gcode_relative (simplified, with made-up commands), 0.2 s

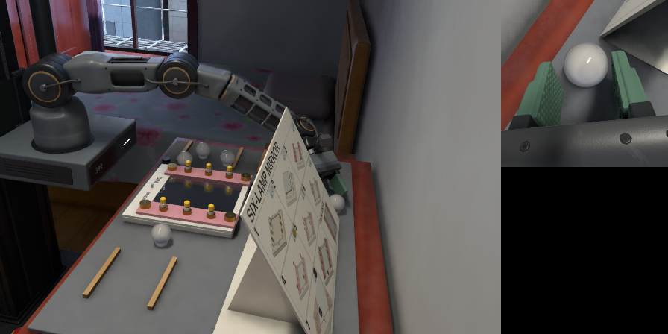R 776 -25 47, 54 -68 -50, -78 -63 1, 47. Base. Camera 716 -966 599, -13 87 -47, 98 18 6

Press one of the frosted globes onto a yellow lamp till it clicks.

G91 G1 X7.7 Y-11.0 Z-7.3
